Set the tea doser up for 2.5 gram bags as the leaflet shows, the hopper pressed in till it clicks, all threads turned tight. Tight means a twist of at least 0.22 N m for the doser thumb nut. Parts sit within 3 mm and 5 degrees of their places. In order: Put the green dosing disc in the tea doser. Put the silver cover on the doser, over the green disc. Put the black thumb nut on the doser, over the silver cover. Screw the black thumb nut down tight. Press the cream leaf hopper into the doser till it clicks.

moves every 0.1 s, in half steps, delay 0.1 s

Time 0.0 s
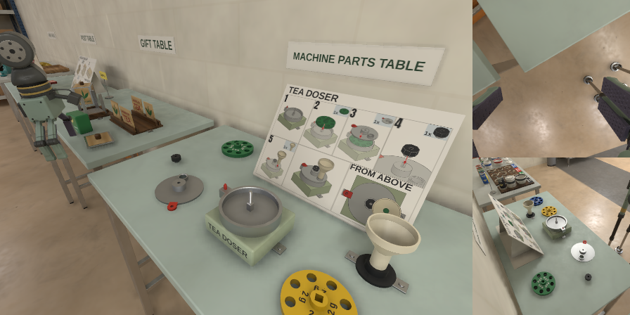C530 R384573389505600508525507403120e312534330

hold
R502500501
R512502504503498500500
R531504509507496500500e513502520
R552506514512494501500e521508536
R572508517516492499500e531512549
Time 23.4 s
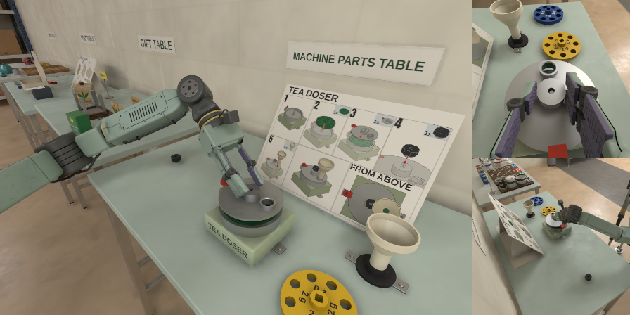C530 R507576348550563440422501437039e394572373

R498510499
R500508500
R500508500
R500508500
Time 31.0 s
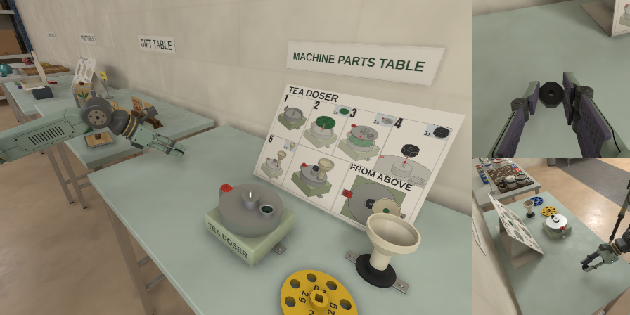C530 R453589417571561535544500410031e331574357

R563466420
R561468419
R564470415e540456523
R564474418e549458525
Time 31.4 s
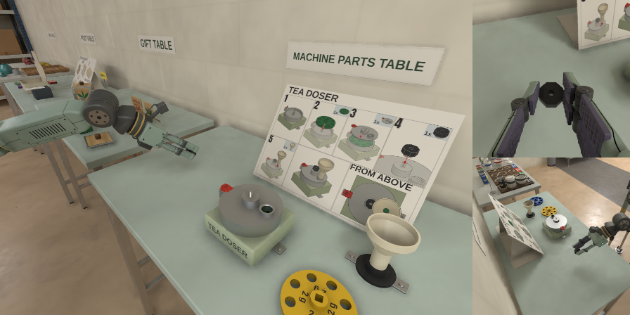C530 R468580397571561535545500410031e339564363

R565474417
R565476417
R565476417
R564478415
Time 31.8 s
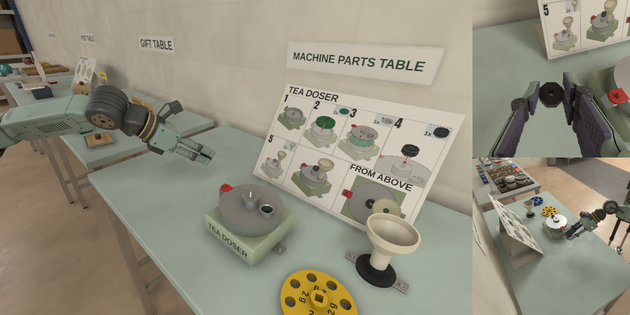C530 R482575380571562535544500410031e353556368

R565480414500500500500
R564482418
R563484420
R558488426
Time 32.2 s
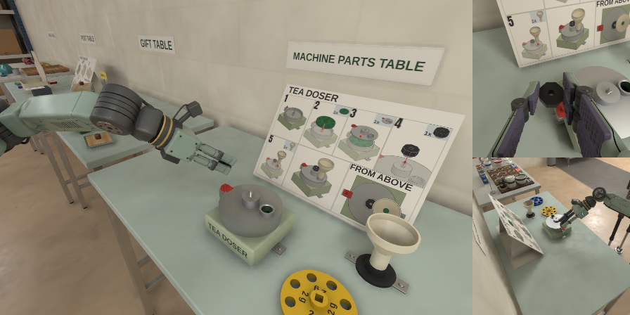C530 R494571364570562535545500411031e367550371

R548492436
R540494447
R531498459
R519508474
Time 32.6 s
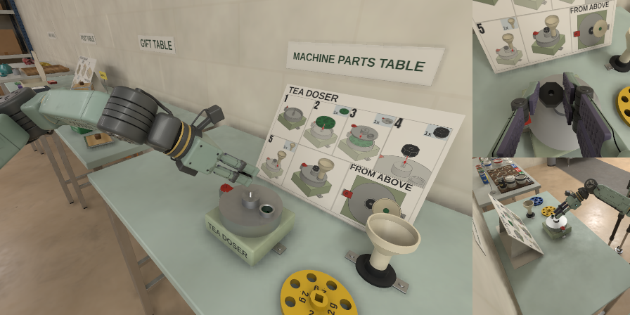C530 R505569350570561535545500411031e384544371

R507516490
hold
hold
hold
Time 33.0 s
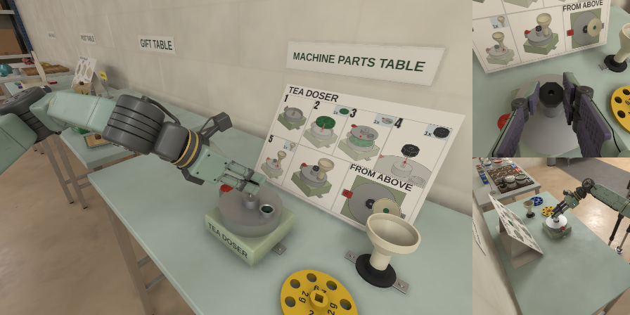C530 R508571346571561535545500411031e388544371

R500502500
R498504499500498500500
R500506497
R500508497
R500508500
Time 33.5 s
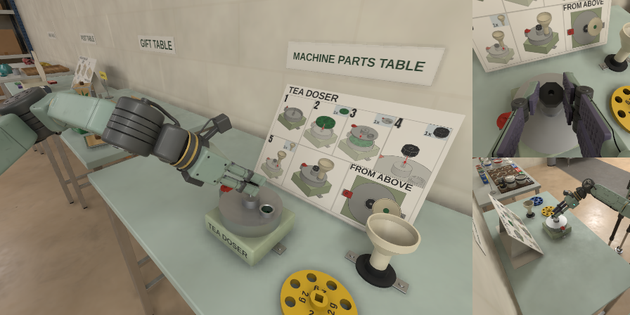C530 R508572346570561536545500411031e388544371

R499508502
R499512502
R499516502
R502500501499500502500
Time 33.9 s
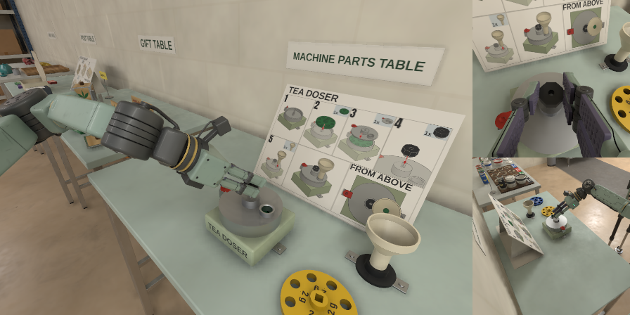C530 R507572346571560536545500411031e388545372

hold
R502500501
hold
R500500500
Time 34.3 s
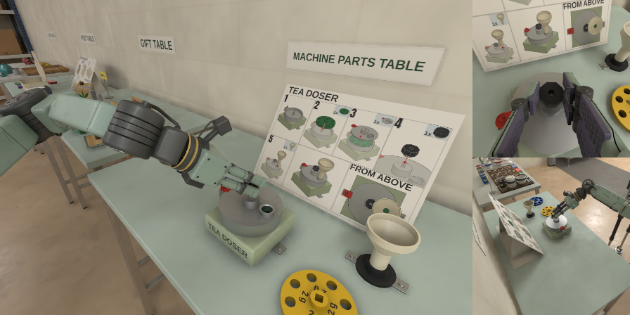C530 R508573346571561536545500411031e388545372

hold
R500500500
R500502500
R500504500
R500506500
R500504500
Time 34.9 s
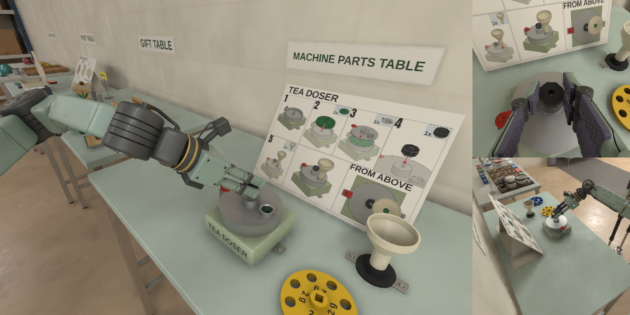C530 R507573346571561536545500411031e388545372

R500502500
R500504500
R500506500
R500506500
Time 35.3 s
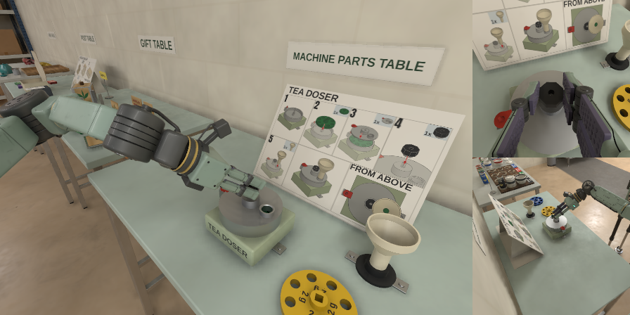C530 R507574346571561536545499411031e388546372

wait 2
R501506498
R500506500
R501506498
hold
R500504497
R498504499
R499504502
R502506501
hold
R502504501
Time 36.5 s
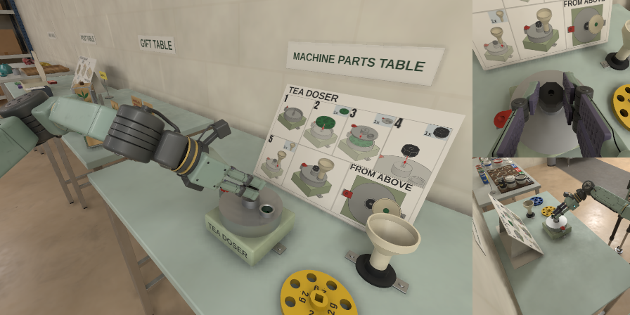C530 R507574346571561536545500411031e388546372

hold
R504506501
R506506499
R504504498
hold
R502506497
hold
R502506494
R499506494
R498506496
R498504496
hold
R495504496
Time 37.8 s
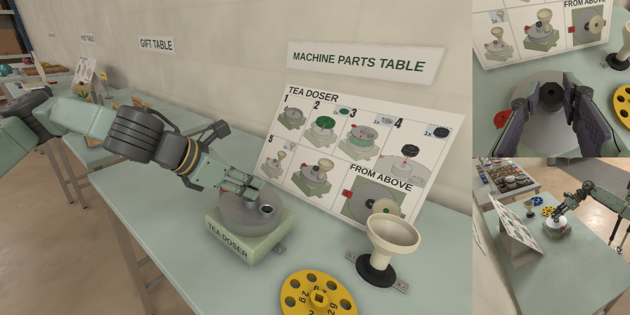C530 R507574346571561536546500411031e388546372

R496504499
hold
R497506500
R499506502
R500504503
hold
R503506502
hold
R502506504
R504506505
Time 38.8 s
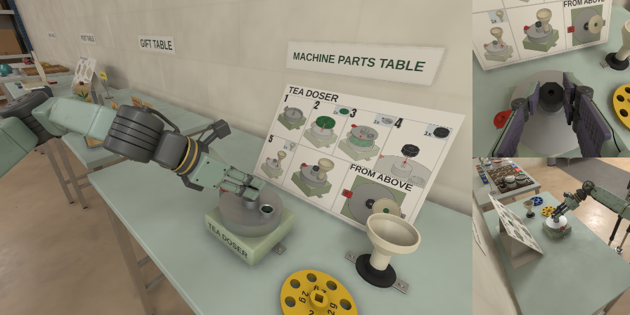C530 R507574346571561535545499411031e388546372

R506506505
R508506503
R509506504
R506506502
R504506501499500502500
R502506501
R500504500
R498502499
R498500499
